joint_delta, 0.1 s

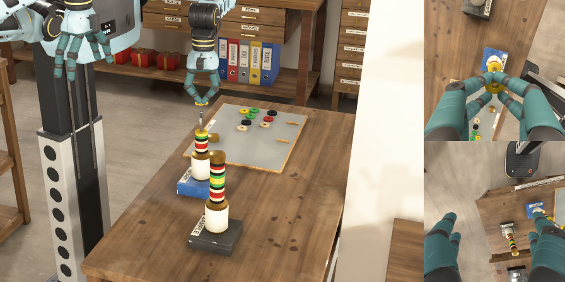R joints 171 81 -138 114 -67 115 123, 343 -378 452, 0 0 -100, 0 100 0, 112, tips 19 -66 131, 19 66 131, -19 66 131, -19 -66 131. L joints 93 6 -89 81 92 -85 100, 467 -72 283, 5 -11 -99, -90 -44 1, 0, tips 20 5 127, 19 -7 128, -19 -11 129, -19 13 131. Torso joints 869. Base. Camera 1265 -1344 953, -45 76 -47, 85 52 1

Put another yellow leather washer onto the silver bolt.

R500499501501502500502500t500500500i500500500m500500500r500500500 L490490494488489512498500t499493496i500515492m500517492r500479490 B500500500
